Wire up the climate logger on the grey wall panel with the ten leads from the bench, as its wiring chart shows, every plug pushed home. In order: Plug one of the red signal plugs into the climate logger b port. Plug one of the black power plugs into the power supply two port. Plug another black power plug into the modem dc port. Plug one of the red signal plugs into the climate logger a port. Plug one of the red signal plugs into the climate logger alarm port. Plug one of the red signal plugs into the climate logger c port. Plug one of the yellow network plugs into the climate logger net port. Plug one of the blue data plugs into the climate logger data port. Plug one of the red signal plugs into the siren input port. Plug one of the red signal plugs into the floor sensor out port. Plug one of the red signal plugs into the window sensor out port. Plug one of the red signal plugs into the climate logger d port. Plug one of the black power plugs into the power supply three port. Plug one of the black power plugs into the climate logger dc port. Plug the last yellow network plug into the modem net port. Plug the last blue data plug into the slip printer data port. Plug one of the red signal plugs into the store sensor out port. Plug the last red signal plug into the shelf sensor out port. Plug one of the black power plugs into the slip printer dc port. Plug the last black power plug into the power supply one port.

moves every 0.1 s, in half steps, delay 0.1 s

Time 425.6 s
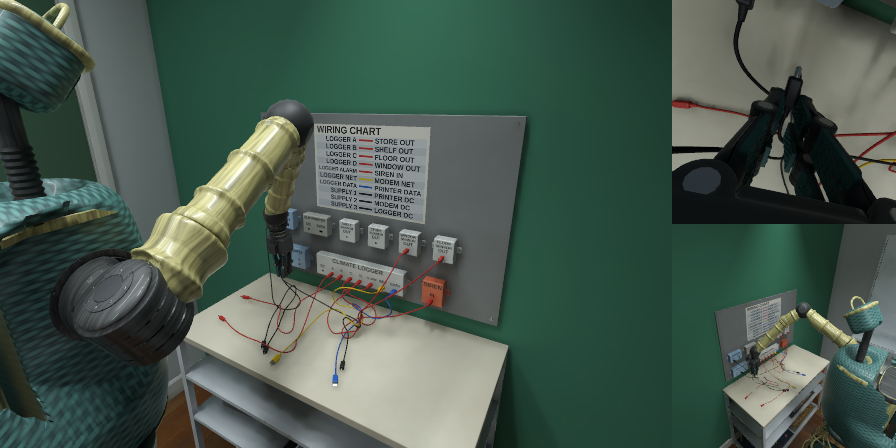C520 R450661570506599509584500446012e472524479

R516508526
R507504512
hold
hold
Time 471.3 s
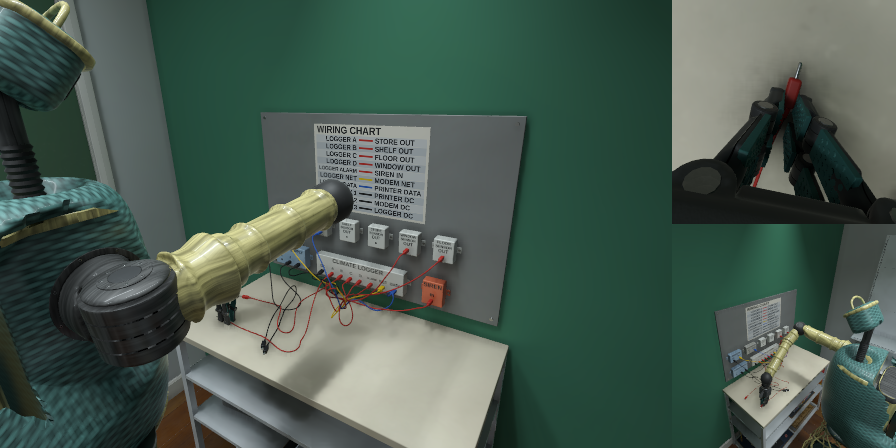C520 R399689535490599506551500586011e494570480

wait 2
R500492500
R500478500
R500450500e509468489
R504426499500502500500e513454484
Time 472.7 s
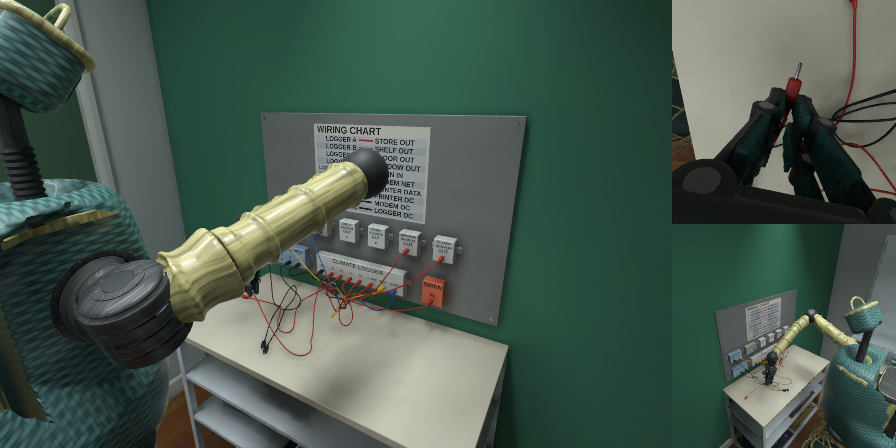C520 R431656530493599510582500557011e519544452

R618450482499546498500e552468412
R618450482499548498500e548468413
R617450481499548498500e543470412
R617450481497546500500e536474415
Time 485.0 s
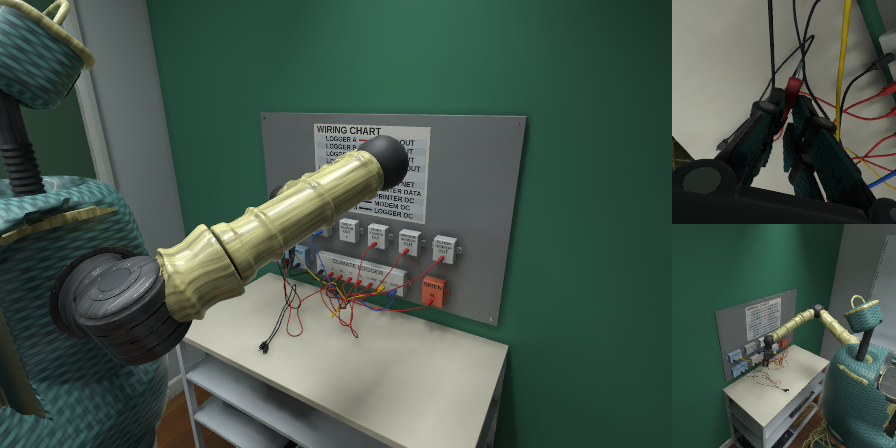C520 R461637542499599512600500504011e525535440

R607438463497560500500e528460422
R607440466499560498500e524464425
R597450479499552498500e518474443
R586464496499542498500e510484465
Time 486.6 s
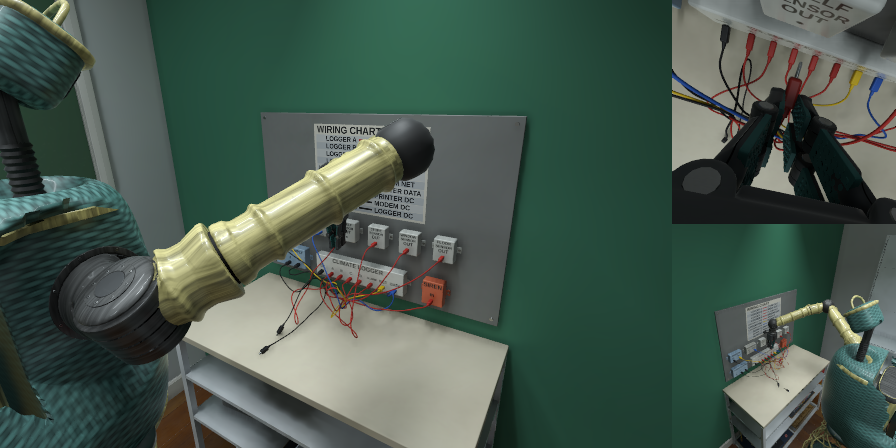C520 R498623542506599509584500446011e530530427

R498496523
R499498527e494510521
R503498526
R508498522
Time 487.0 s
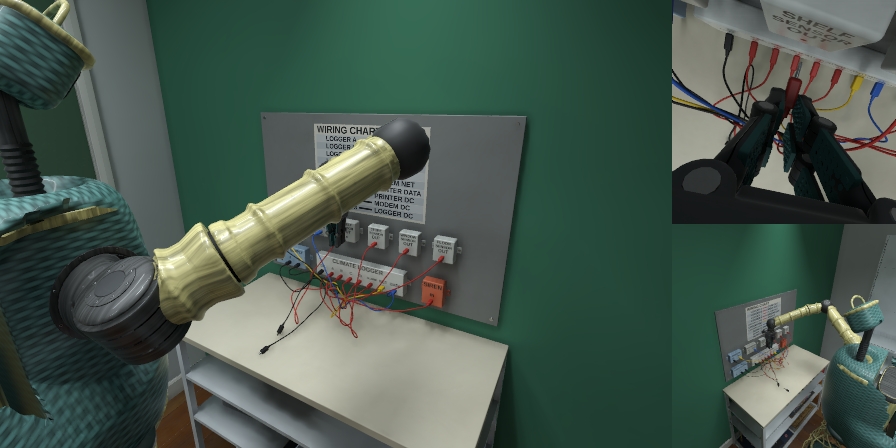C520 R498623546506599509584500446011e528531431

R510498518
R508498516
R506498513
R505498509
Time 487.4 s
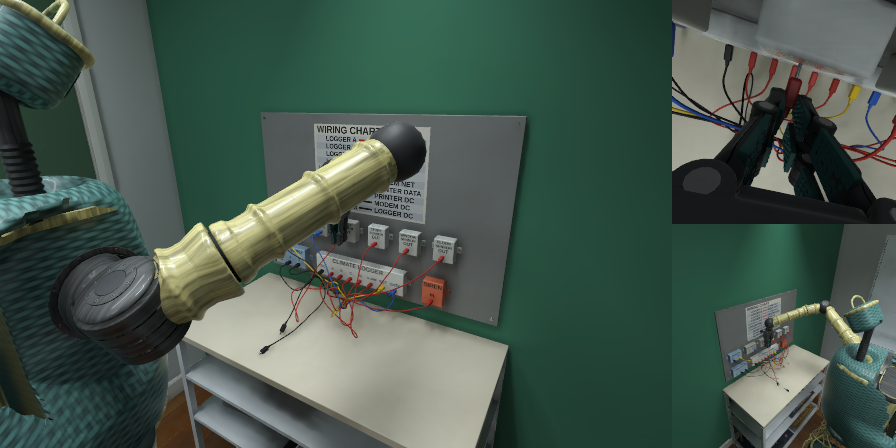C520 R500622550506599509584500446011e527532434

hold
hold
hold
R505498509
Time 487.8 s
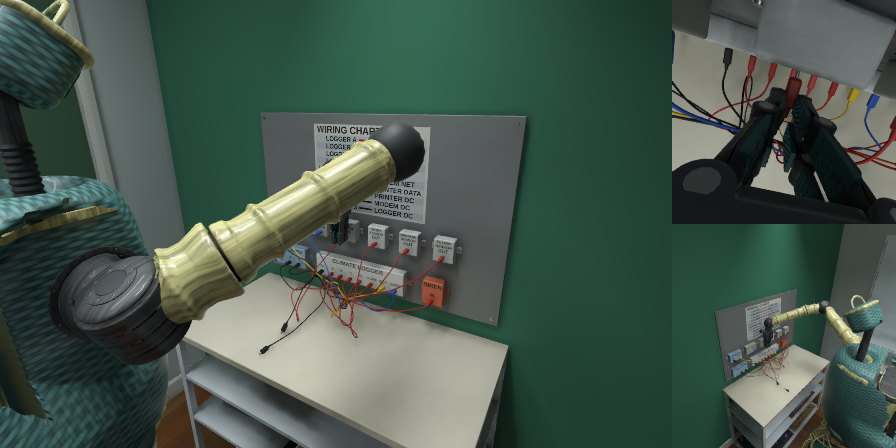C520 R501622551506599509584500446011e527532434

R510498518
R511498519
R513498518
R505498506504500499500
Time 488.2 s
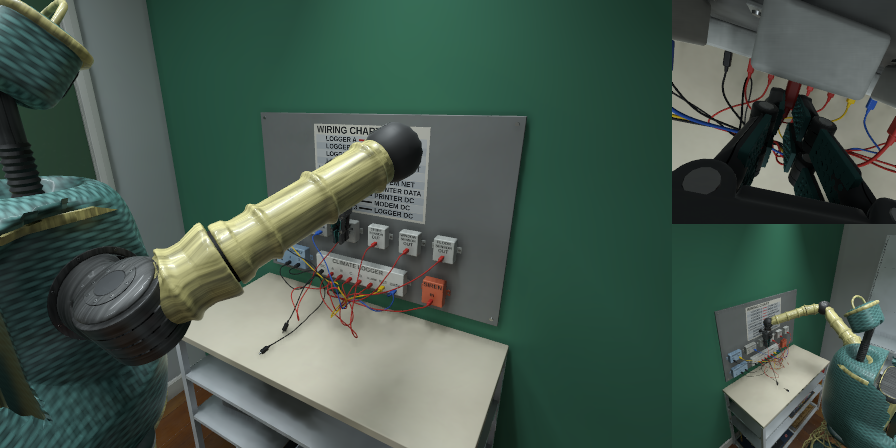C520 R502622552506600508584500445011e526532436

R500498500e507502489
hold
hold
hold
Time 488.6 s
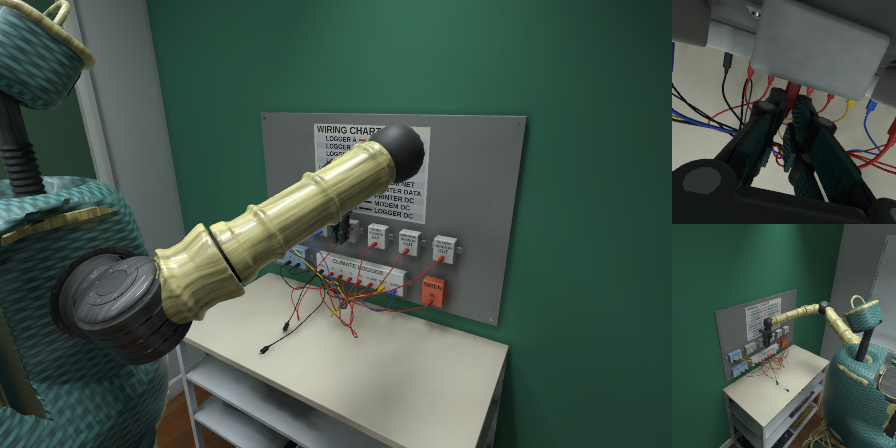C520 R502623552506599509584500446011e527533435

R498498501502500499510
hold
hold
hold
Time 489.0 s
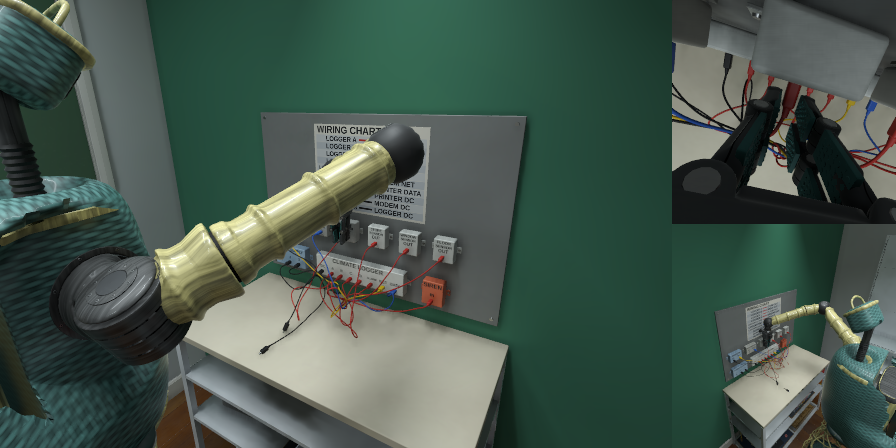C520 R502622552506599510584500446021e527533435

hold
hold
hold
R496492495
R491486486
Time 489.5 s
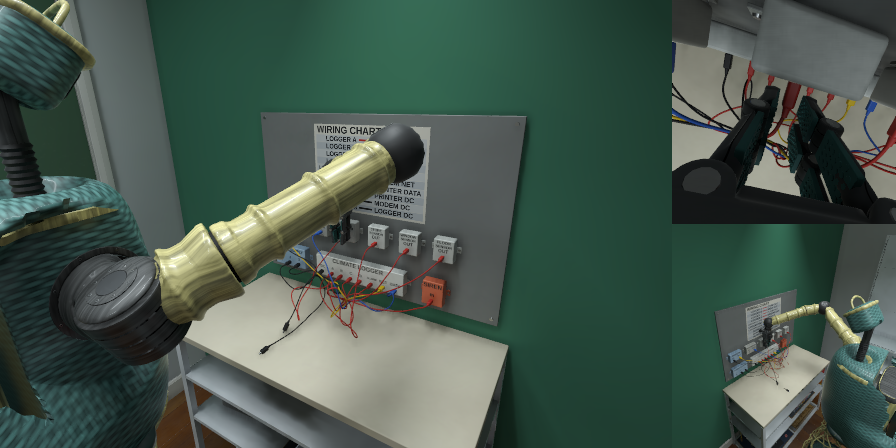C520 R502622552506599510584500446021e527532434

R479476468
R465470449e510476463
R452470430498494501500e513474453
R443482420494486502500e512480456
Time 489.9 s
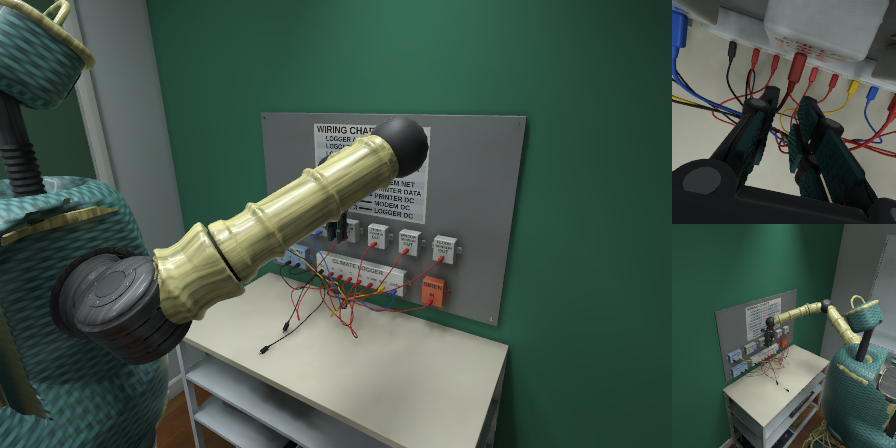C520 R496617544506599510584500446021e529527426

R440502428488468505500e513498471
R440520443482448507503e510516494
R443532457478434508500e504526517
R444538464475428505500e495528535
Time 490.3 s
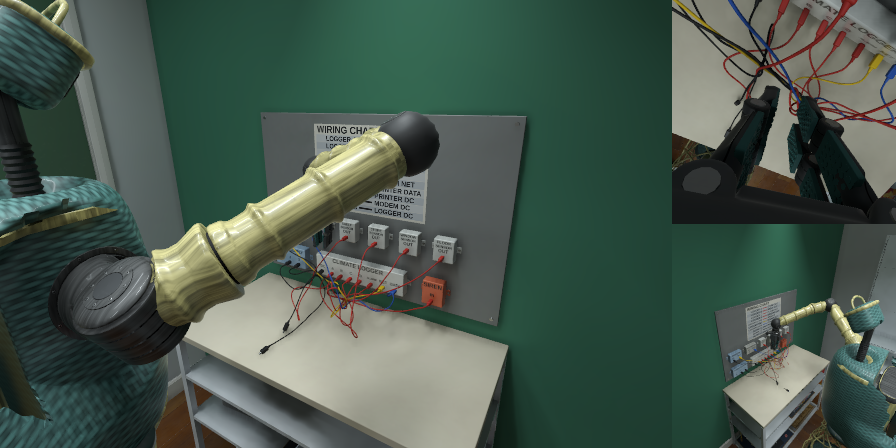C520 R483618529501600502596500472024e531529424

R444542464473426502500e487524547
R444540464473424499500e480518554
R445538465475424495500e474512556
R448540465477426491503e469510560
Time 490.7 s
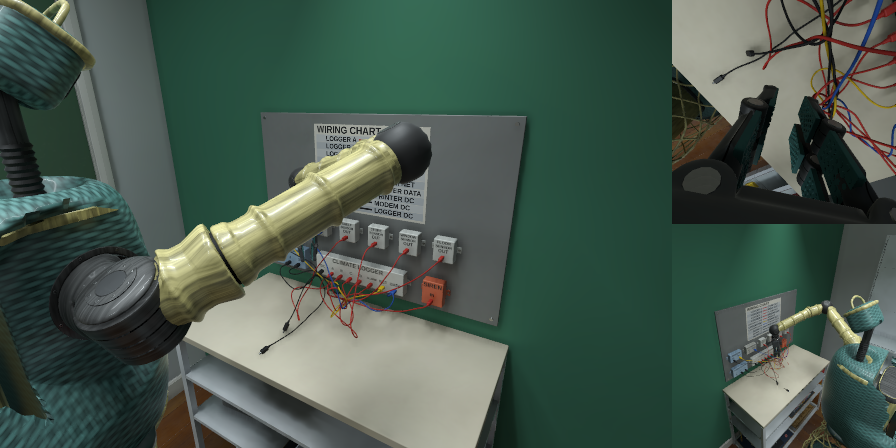C520 R472627521505599484596500528024e527532434

R448540465478426487500e462504563
R447540468480426485500e456498563
R451544473482426481500e450498565
R456548479485426479500e449502566
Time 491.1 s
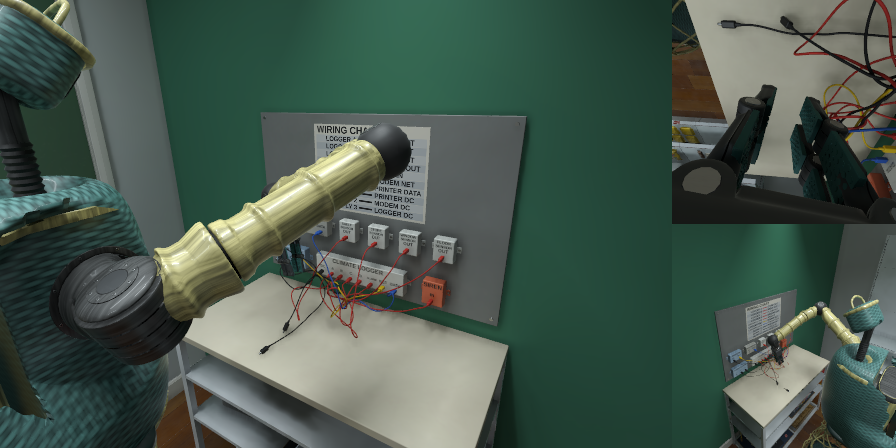C520 R461636514526594477566500575027e518533448

R460554486489426478500e445498565
R464560491492426478500e443502563
R465560493495426475500e442504562
R464560494499426474500e438504560
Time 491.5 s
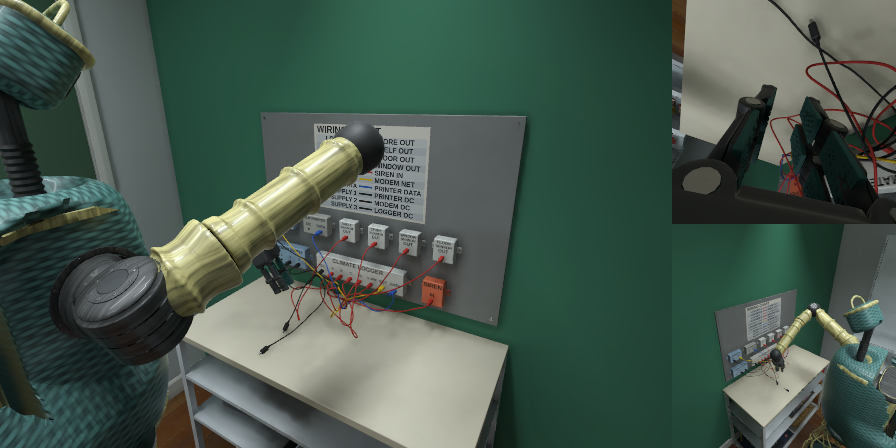C520 R453648511551586492515500599027e506534462

R464558494504426476500e437504555
R464558494505428478500e441508552
R473558499507436481500e449514545
R488560505508448485500e464524535
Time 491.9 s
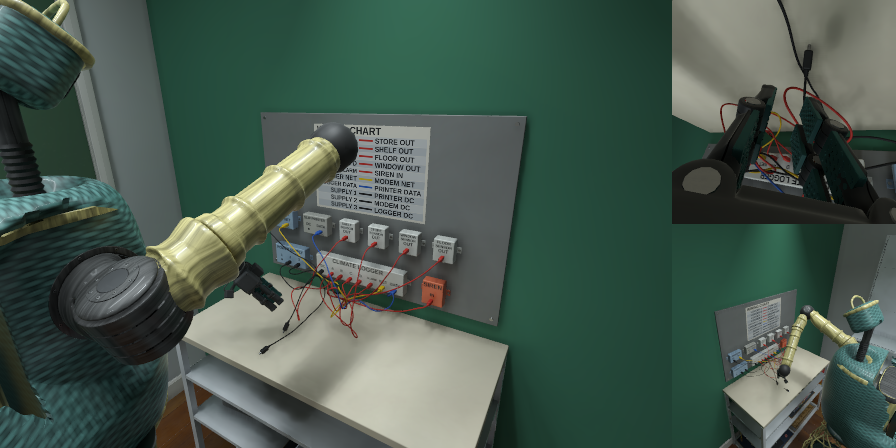C520 R445661510561575525461501592027e492536473

R509558514506468492500e488530520
R525552521503486497500e505532509
R528538521e514524501
R520524515
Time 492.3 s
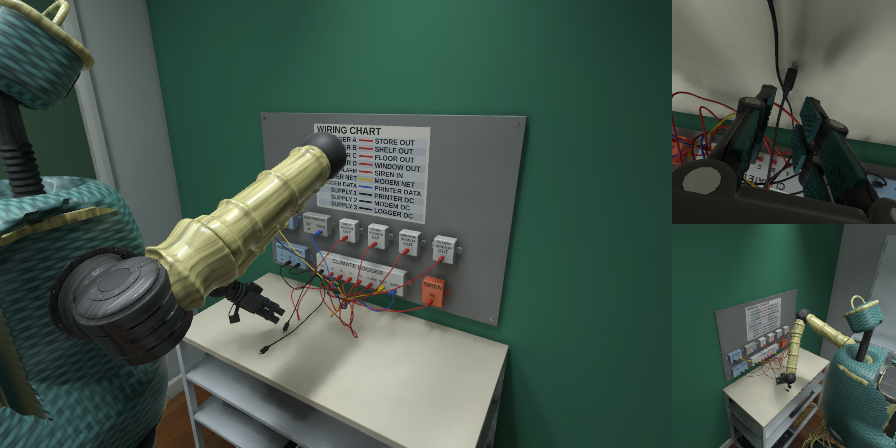C520 R448673514559570540443501582027e491542476

R511510507
hold
R500500500
hold
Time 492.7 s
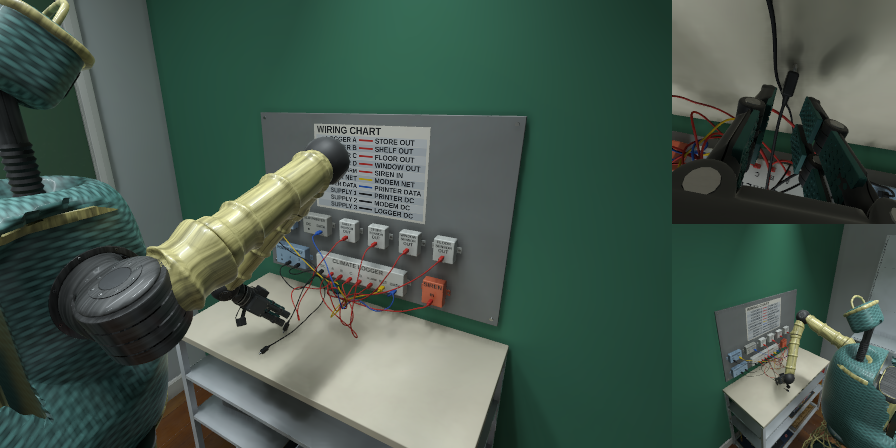C520 R450676515558571540443501582027e492543476

hold
R504506502
R511512507498498501497
R517520512
R520526512500500503500
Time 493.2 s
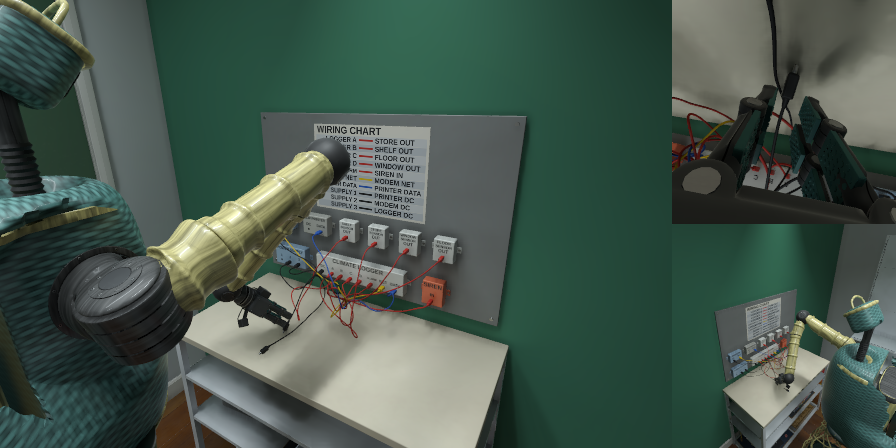C520 R452678516558571540442501582024e493544476

R517524512500500503500e516518494
R515518511e516516494
R511512507
R507506505
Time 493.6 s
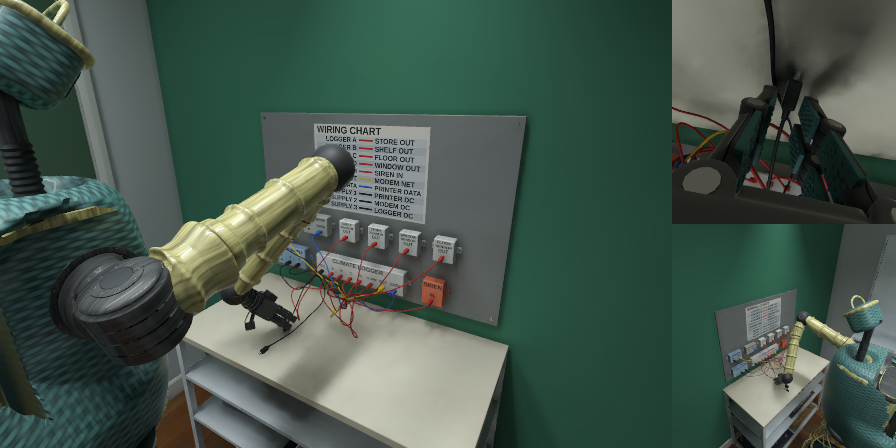C520 R455683519557572540442500582024e495548475

R503504503
hold
hold
hold
R499498498500500500476
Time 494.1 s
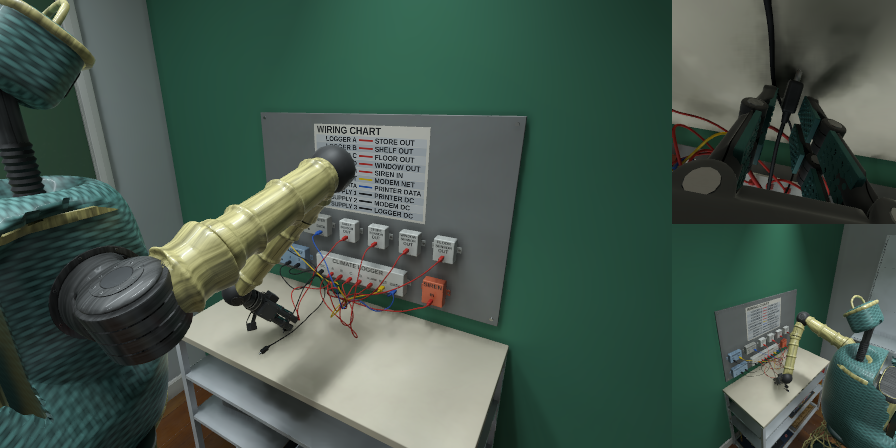C520 R456683519557572540442500582024e496548475

hold
R500500500
hold
hold
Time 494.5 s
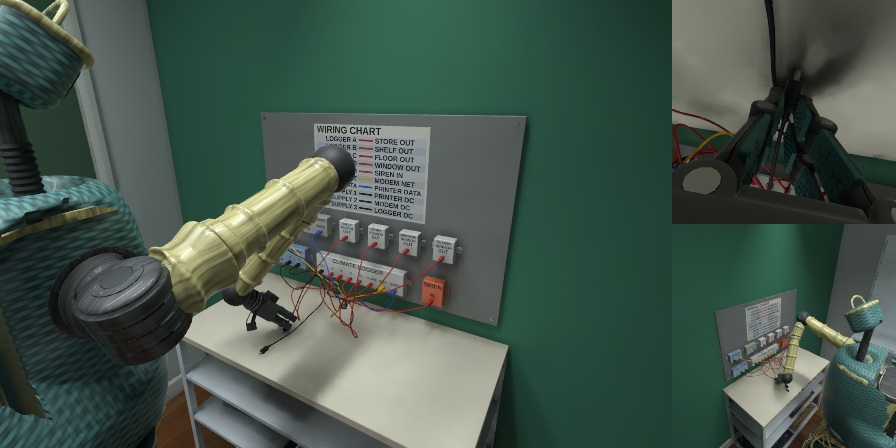C520 R456683519557572540442500582012e496548475

hold
R500490500
R500476500
R500452500e504460483
R498430501498502501500e507444474
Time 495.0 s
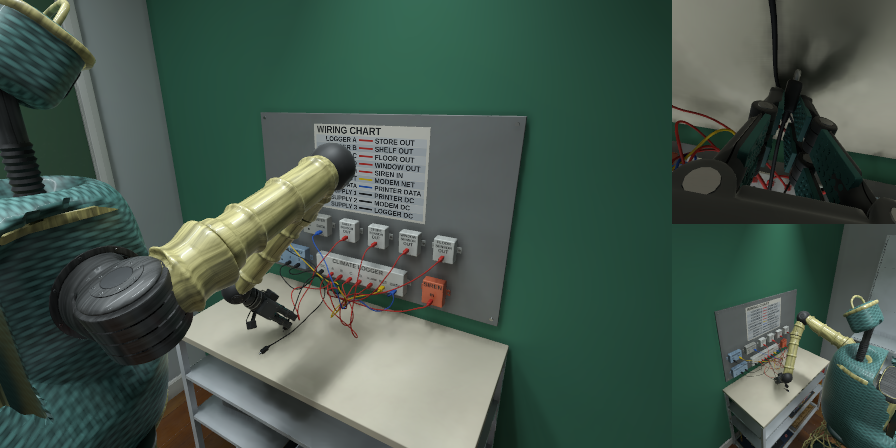C520 R456679519557572540442500582012e496543474

R499418506497512503500e508438470
R502418512495526507500e508444470
R503432519493544514500e511466475
R502446527491560520500e514490483
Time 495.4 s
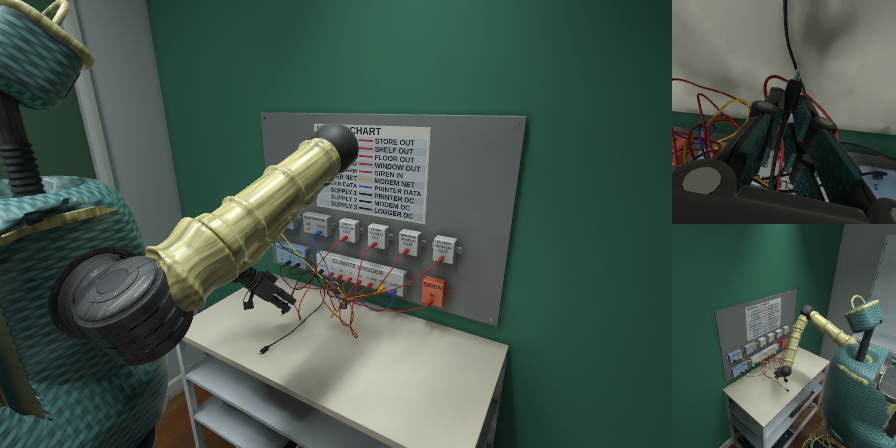C520 R456662520558575531454500589012e498532467

R502458530494570524500e519508489
R503462531495574525500e522516489
R503462531499574527500e525520487
R500460531503572526500e528520484
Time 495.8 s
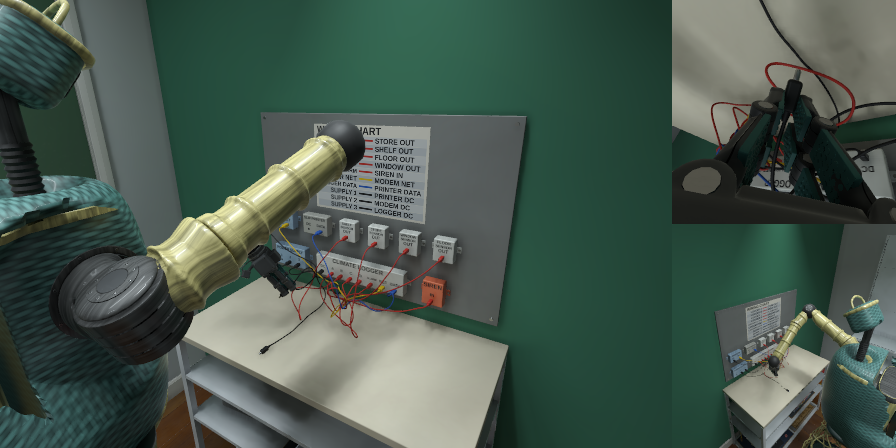C520 R456653527551586498504500600012e503534464

R500460531508572525500e530518483
R501462533509572524500e530516480
R500464534514572523500e529510476
R500462534517572520500e529506473
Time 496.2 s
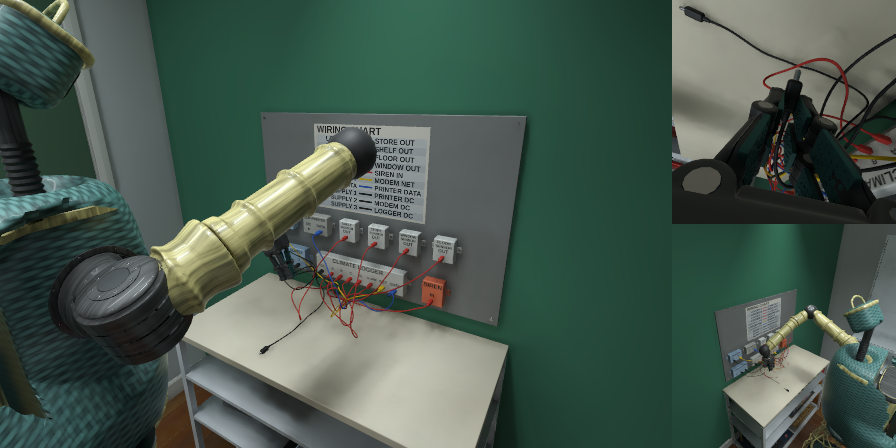C520 R456644534528594481556500583012e509537460

R500460534520572517500e528500471
R501460533521572516500e527496470
R500462534523572512500e521486469
R501460536525572508500e517480470
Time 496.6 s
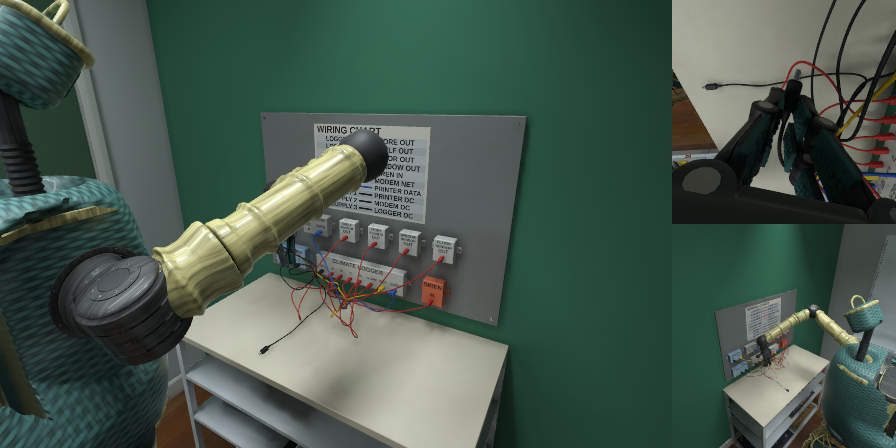C520 R456636541506599486591500542012e514536454

R501460536525572505500
R501462536527572504500
R503460534527572498500e490452482
R503460534526570494500e480450491
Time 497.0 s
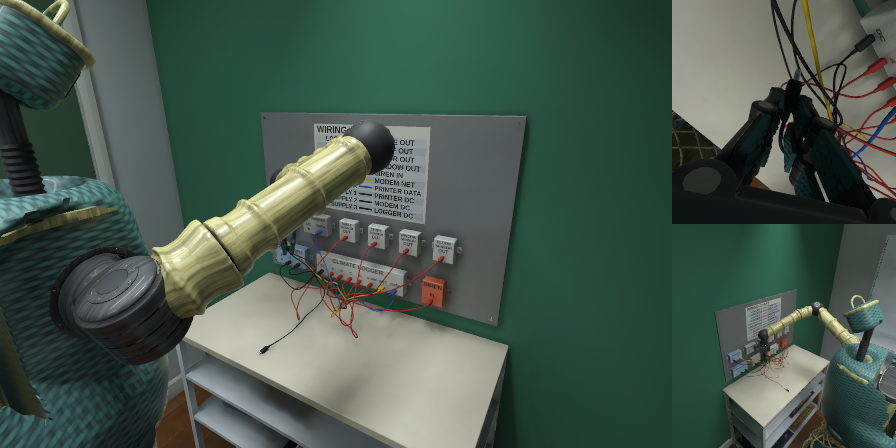C520 R457628549500600504599500488012e514528449

R508470538520560493500
R513480544516548494500
R524496550509530495500
R530508551505512496500e486514524
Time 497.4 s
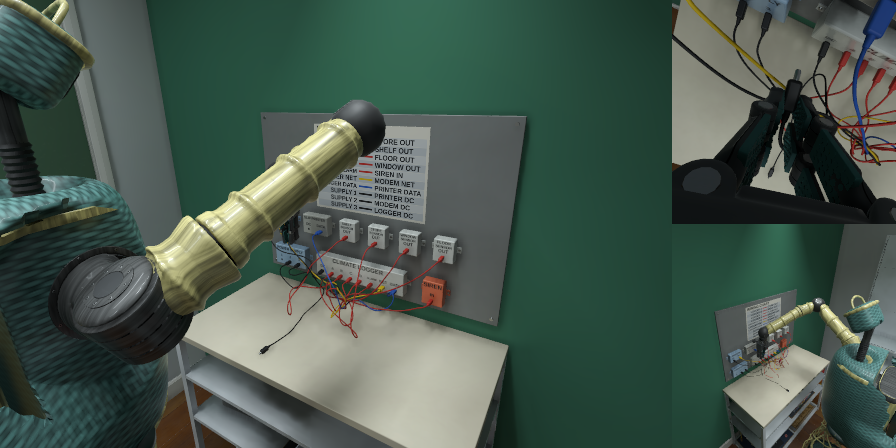C520 R459622558509598516586500449012e508521452

R525512539e497524518
R518510524
R507502512
hold
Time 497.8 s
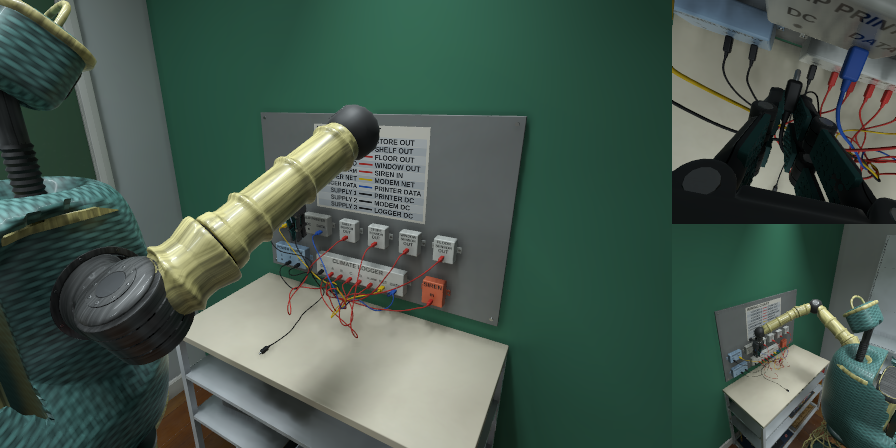C520 R464624566511598517584500446012e507525455

hold
hold
R500500500
R498500510500502500500
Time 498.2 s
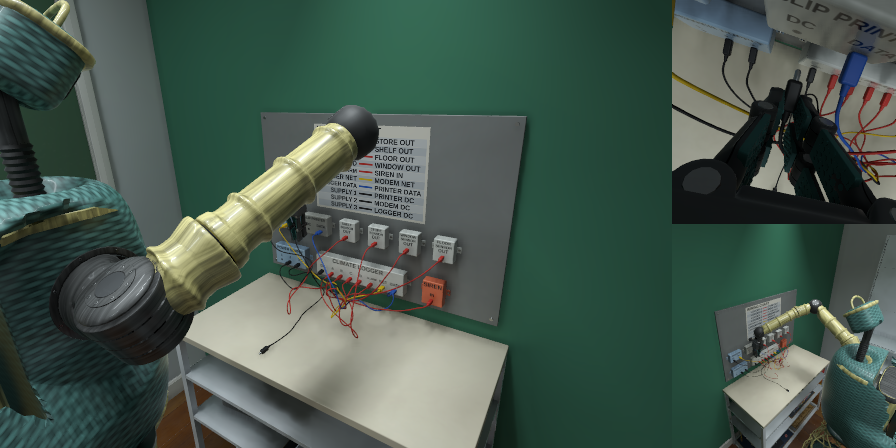C520 R464624566511598517585500447012e507525455

R497498521
R501500526
R505500525
R508498522
